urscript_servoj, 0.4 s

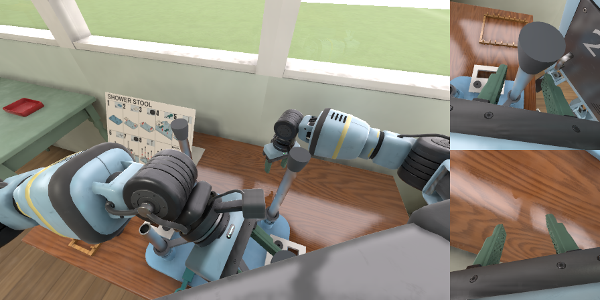R joints 87 48 -80 90 72 -82 36, 520 -304 110, 0 -2 -100, -10 99 -2, 60. L joints 96 17 -79 128 -79 58 -25, 200 -95 326, -50 -59 -64, -77 64 1, 52. Torso joints 441. Base. Camera 171 -19 652, 65 -16 -74, -24 -97 0
servoj([1.5172, 0.8352, -1.3894, 1.5650, 1.2620, -1.4299, 0.6238]) # right
rq_move(117) # right
servoj([1.6672, 0.2937, -1.3725, 2.2275, -1.3823, 1.0180, -0.4397]) # left
rq_move(135) # left
set_torso([0.441])
set_base([0.000, 0.000, 0.0000])

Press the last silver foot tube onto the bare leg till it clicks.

servoj([1.7746, 0.4809, -1.3159, 2.2468, -1.2730, 1.2325, -0.5245]) # left
set_base([0.000, 0.000, -0.0001])
